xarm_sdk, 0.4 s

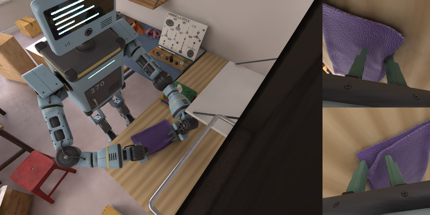R 458 -102 814, -23 30 -93, -88 34 33, 34. L 525 90 811, -41 -25 -88, 89 -33 -32, 34. Base. Camera 835 -320 1854, -40 42 -81, 76 64 -4
right.set_servo_cartesian([458.0, -102.5, 813.8, 160.6, 11.1, -114.8])
right.set_gripper_position(265)
left.set_servo_cartesian([525.3, 90.2, 811.5, -159.8, 21.0, 77.4])
left.set_gripper_position(264)
base.move(0.0, 0.0, 0.0)

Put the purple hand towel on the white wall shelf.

right.set_servo_cartesian([464.0, -104.2, 836.5, 172.5, 11.5, -112.3])
right.set_gripper_position(311)
left.set_servo_cartesian([530.7, 88.4, 832.9, -171.7, 22.3, 73.2])
left.set_gripper_position(310)
